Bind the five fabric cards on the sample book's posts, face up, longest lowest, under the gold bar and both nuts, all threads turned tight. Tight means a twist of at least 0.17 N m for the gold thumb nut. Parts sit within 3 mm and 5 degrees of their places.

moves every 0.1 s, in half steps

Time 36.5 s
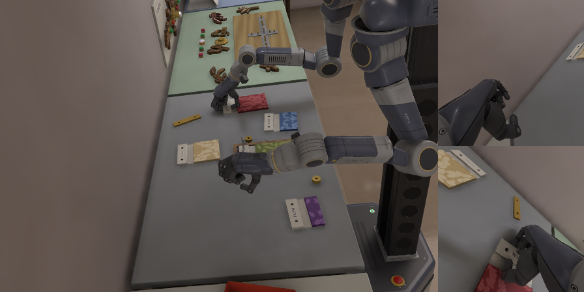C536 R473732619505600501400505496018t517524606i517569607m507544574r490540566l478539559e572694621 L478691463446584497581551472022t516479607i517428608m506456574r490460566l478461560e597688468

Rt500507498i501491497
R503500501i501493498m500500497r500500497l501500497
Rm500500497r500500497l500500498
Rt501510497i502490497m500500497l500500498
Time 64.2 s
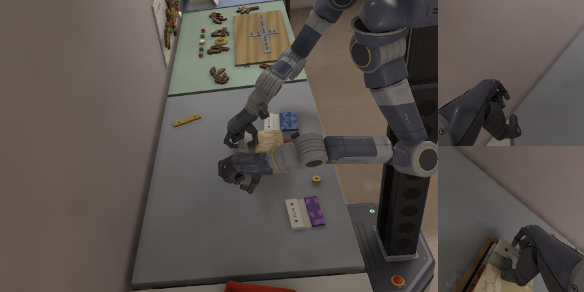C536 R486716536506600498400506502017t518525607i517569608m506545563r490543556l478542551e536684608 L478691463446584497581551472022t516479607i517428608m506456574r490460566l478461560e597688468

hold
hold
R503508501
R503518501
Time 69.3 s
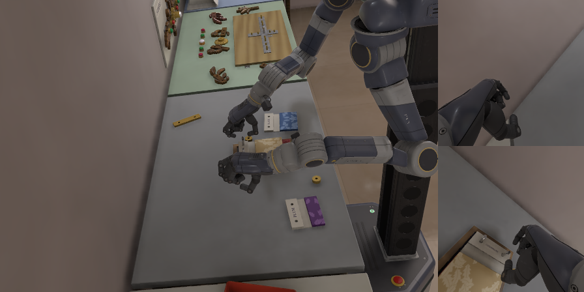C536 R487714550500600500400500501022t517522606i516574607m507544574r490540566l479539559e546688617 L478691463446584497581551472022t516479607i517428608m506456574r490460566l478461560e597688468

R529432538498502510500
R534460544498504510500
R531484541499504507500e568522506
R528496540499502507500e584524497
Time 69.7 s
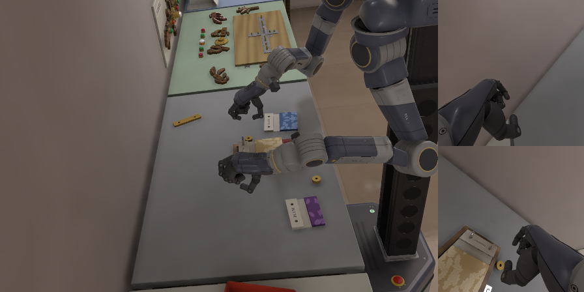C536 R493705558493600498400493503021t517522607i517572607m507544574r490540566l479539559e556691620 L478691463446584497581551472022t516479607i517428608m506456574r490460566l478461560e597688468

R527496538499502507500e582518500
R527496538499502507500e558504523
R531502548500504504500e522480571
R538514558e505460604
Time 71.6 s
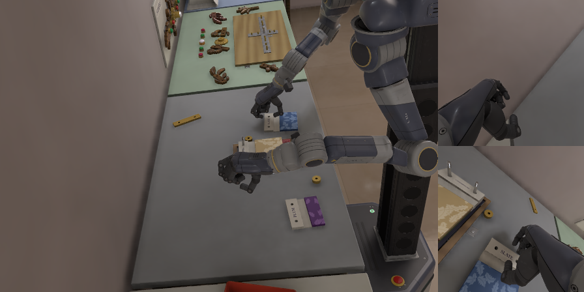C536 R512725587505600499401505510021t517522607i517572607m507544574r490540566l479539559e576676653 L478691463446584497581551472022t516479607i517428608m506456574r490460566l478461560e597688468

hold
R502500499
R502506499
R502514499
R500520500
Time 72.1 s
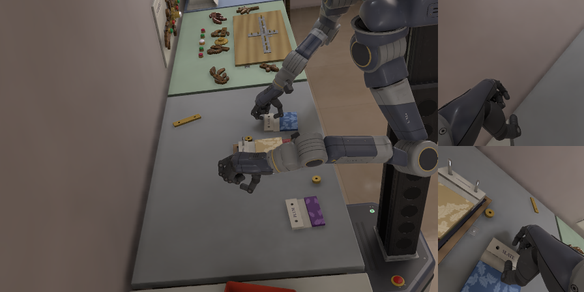C536 R512727586505600499401505510021t517522607i517572607m507544574r490540566l479539559e576676652 L478691463446584497581551472022t516479607i517428608m506456574r490460566l478461560e597688468

R501522502
R503520501
R503518501t500504500i500496500
R502510499t501505500i501495500
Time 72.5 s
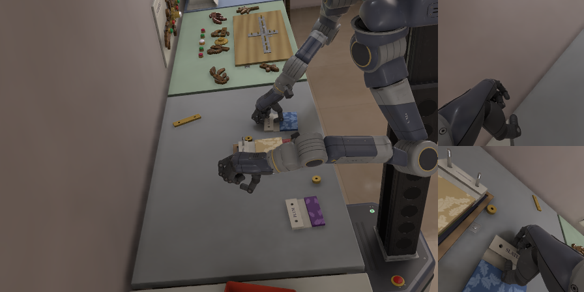C536 R511731586505600499401505510020t517522607i517571607m507544574r490540566l479539559e576676652 L478691463446584497581551472022t516479607i517428608m506456574r490460566l478461560e597688468

R502506499
Rt500499500i500499500
Rt500503499i500496499m500500499r500500498l500500499
Rt500507498i501492497m500500497r500500497l501500497
Rt501510497i502490496
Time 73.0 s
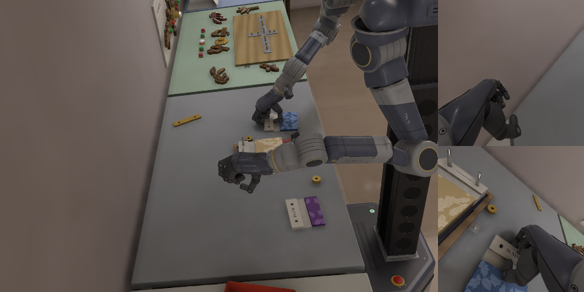C536 R511732586505600499401505510017t517524606i517568607m507544572r490540564l479539558e576677652 L478691463446584497581551472022t516479607i517428608m506456574r490460566l478461560e597688468

Rm500500497r500500497l501501497
Rt501511497i502489496m500500497r500500497l501500497
Rm500500497r500500497l500500498
Rm500500497r500500497l500500498
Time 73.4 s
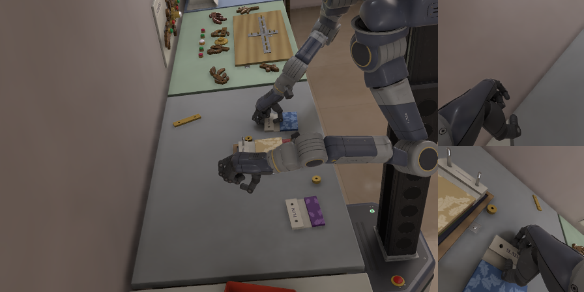C536 R511732586505600499401505511017t517524606i517568608m507544568r490540561l479539554e576677652 L478691463446584497581551472022t516479607i517428608m506456574r490460566l478461560e597688468

R503500501t501511496m500500497r500500497l500500498
R503488501
R502474499m500500497r500501498l500501498
R500450494
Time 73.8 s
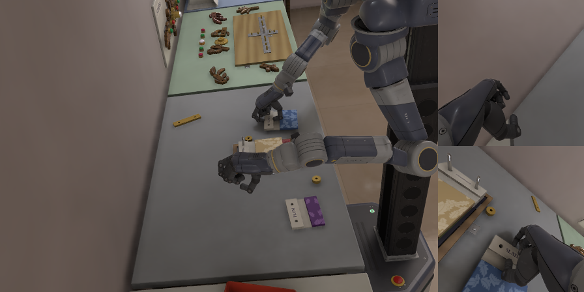C536 R511729586505600499401505510017t517525607i517568608m507544565r490540558l479539552e576676652 L478691463446584497581551472022t516479607i517428608m506456574r490460566l478461560e597688468

R496430484498498501500
R487432458494494500500m500501498r499501499l500501499
R476444432491492499500
R469458416488492498500
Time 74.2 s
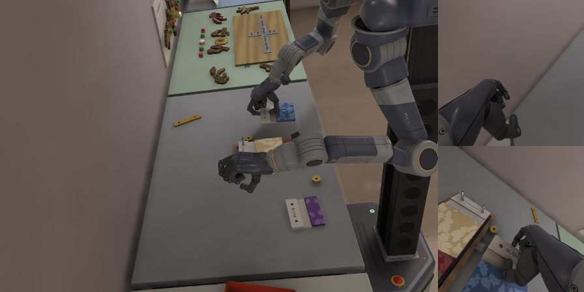C536 R507714575506600494400506506017t517525607i517568608m507545563r490542557l478541551e571683644 L478691463446584497581551472022t516479607i517428608m506456574r490460566l478461560e597688468

R467472407488492498500r500501499l500501500
R470486413488494498500
R474494422491496499500
R480498443494498500500
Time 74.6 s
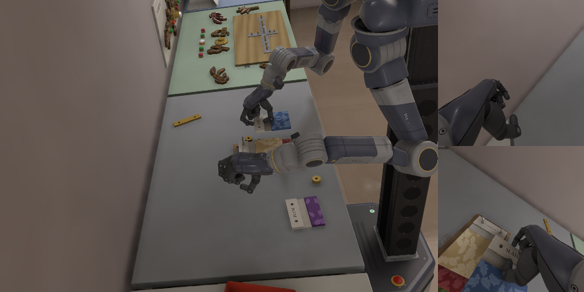C536 R502712558508599488400509501017t517525607i517568608m507545562r490542556l478542551e564692623 L478691463446584497581551472022t516479607i517428608m506456574r490460566l478461560e597688468

R487500464496498502500
R491500484
hold
R501498502
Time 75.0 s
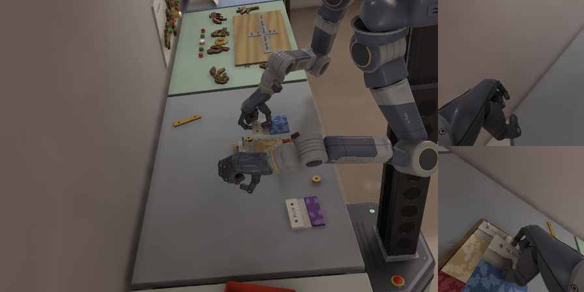C536 R500712553508599487400508500017t517525607i517568608m507545562r490542556l478542551e560692621 L478691463446584497581551472022t516479607i517428608m506456574r490460566l478461560e597688468

hold
hold
hold
R497500497
R492500491
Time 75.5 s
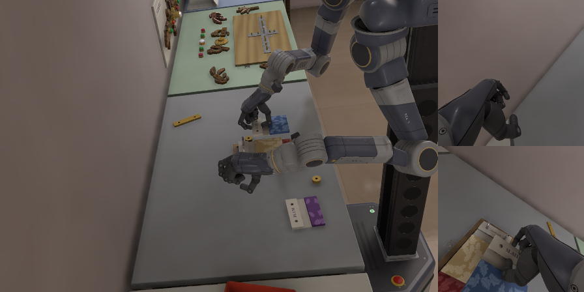C536 R499712553508599486400508500017t517525607i517568608m507545562r490542556l478542551e560692621 L478691463446584497581551472022t516479607i517428608m506456574r490460566l478461560e597688468

R484502483501500502500
R476502473
R468502466503500501500
R464504461503500503500
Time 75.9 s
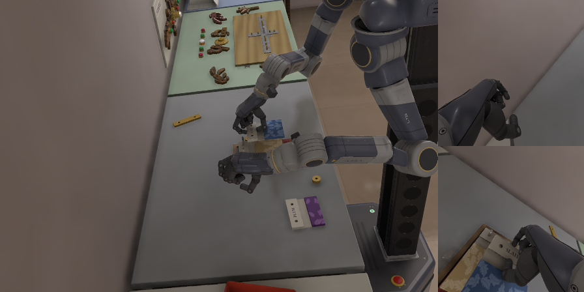C536 R495712548507599487400507500017t517525607i517568608m507545562r490542556l478542551e550689619 L478691463446584497581551472022t516479607i517428608m506456574r490460566l478461560e597688468

R467504462
R472500469502500504500
R481498480
R490500487
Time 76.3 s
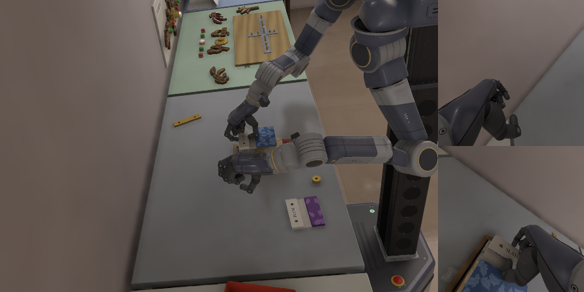C536 R487713540506599490400506500017t517525607i517568608m507545562r490542556l478542551e541686615 L478691463446584497581551472022t516479607i517428608m506456574r490460566l478461560e597688468

R496500495
hold
hold
hold
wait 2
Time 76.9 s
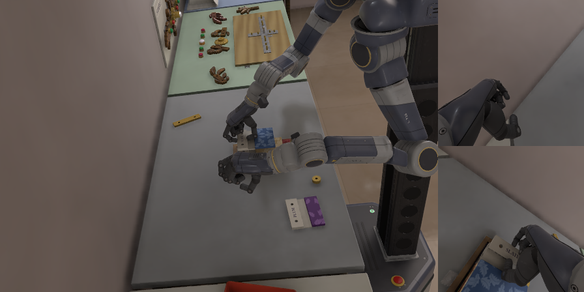C536 R486713539505599489400505500017t517525607i517568608m507545562r490542556l478542551e540685614 L478691463446584497581551472022t516479607i517428608m506456574r490460566l478461560e597688468

R503500503
hold
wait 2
R503500501
R503502501
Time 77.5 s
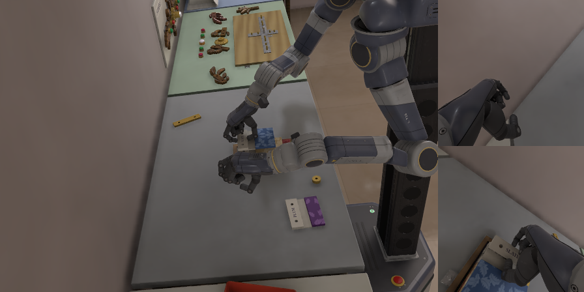C536 R487714539505599489400505500017t517525607i517568608m507545562r490542556l478542551e540686614 L478691463446584497581551472022t516479607i517428608m506456574r490460566l478461560e597688468

R503504501
R501506502
R503504501
R503502503
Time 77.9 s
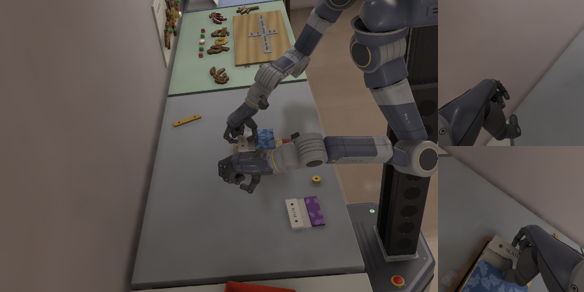C536 R487715539505599489400505500017t517525607i517568608m507545562r490542556l478542551e541686614 L478691463446584497581551472022t516479607i517428608m506456574r490460566l478461560e597688468

Re496496506
hold
R499500503
R498500501
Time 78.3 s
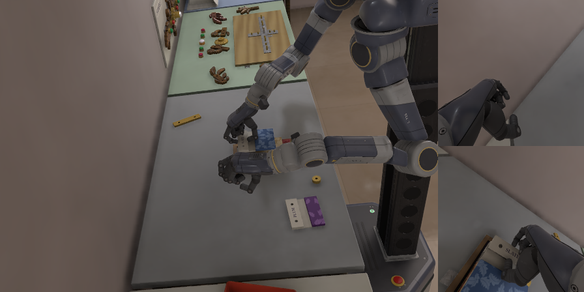C536 R486715540505599489400505500017t517525607i517568608m507545562r490542556l478542551e540685615 L478691463446584497581551472022t516479607i517428608m506456574r490460566l478461560e597688468

R500498500
R504498498i502488495r500501499
R504500500
hold
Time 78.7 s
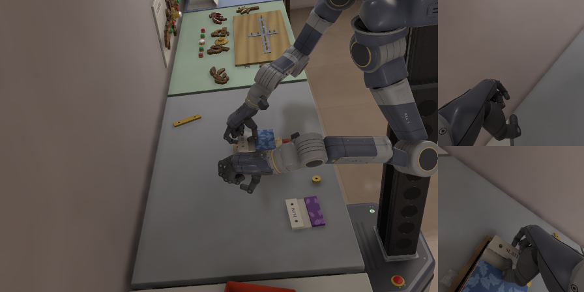C536 R487715539505599489400505500017t517525607i518568608m507545562r490543556l478542551e540685615 L478691463446584497581551472022t516479607i517428608m506456574r490460566l478461560e597688468

R503502501504500500500
R501504502509500501500
R500504500509500501500
R502504499508500499500
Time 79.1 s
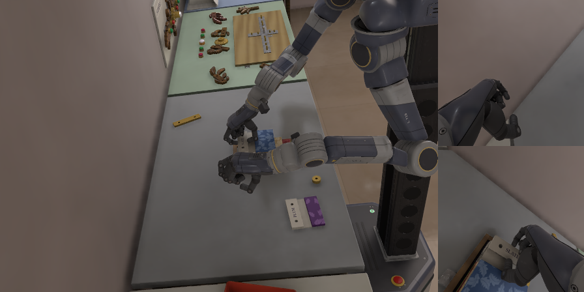C536 R486716539505600495400505501017t517525607i518568608m507545562r490543556l478542551e538685614 L478691463446584497581551472022t516479607i517428608m506456574r490460566l478461560e597688468

R503502501504500500500
hold
hold
R503506501
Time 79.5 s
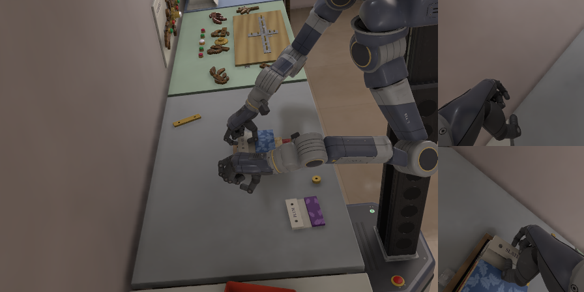C536 R486716540505600496400505501017t517525607i518568608m507545562r490543556l478542551e538684613 L478691463446584497581551472022t516479607i517428608m506456574r490460566l478461560e597688468

R503514501
R503520501
R501522502
R501520502
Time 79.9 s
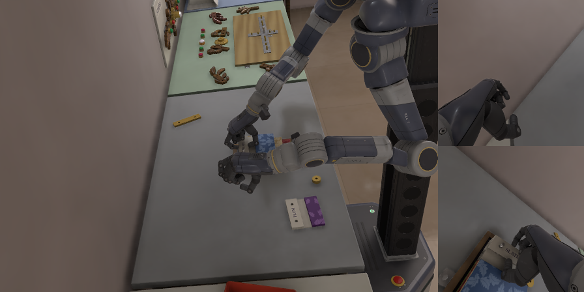C536 R486721539505600496400505501017t518525607i518568608m507545562r490543556l478542551e540685613 L478691463446584497581551472022t516479607i517428608m506456574r490460566l478461560e597688468

R501516502t500508497i501491496
R503510503t500503499i500497499
R503506501t500499500i500501500
Rt500498500i500502500
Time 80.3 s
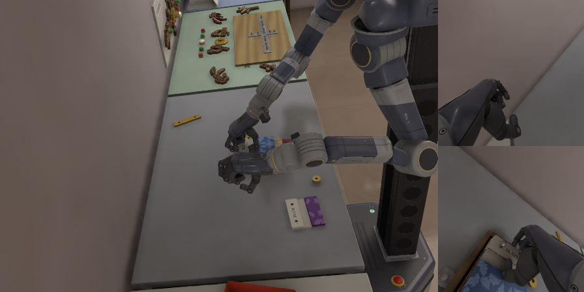C536 R486723539505600496400505501018t517524607i517569608m507545562r490543556l478542551e541686613 L478691463446584497581551472022t516479607i517428608m506456574r490460566l478461560e597688468

R501500502t500497500i500503500
hold
Ri500502500m500499503r500499502l500499501
Rm500499507r500496503l501498505
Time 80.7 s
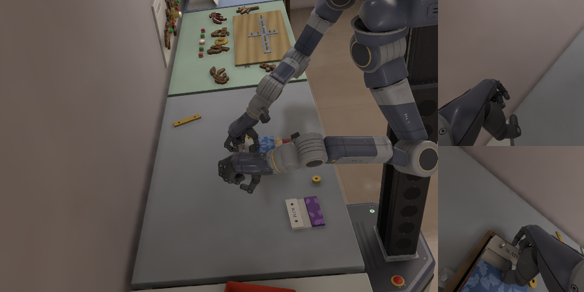C536 R486723540505600496400505501022t517521607i517572608m507544564r490542557l478541552e541686613 L478691463446584497581551472022t516479607i517428608m506456574r490460566l478461560e597688468

Rt499500500m500499509r500499505l500499503
R503496501r500499503l501498504 L503498503
R503486501m500500504r500500503l501498503 L512502503500498496500
R501474502m500500502r500500502 L526510506502496490500
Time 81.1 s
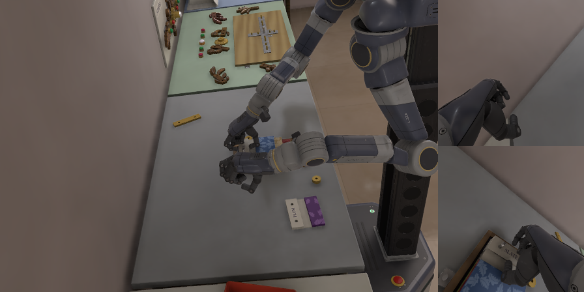C536 R486721539505600496400505501021t517522607i517572608m507544572r490540561l479539557e540686613 L480691463448585496583549473022t516479607i517428608m506456574r490460566l478461560e597688469

R501452502m500500502r500500502l500500502 L548520510504492483500
R504432505r500500502e470482500 L565526514504488474500
R509426522501498508500r500500502l500500502e485488515 L577532517505486470500
R514434544501496517500r500500502e516502532 L581538516506484469500
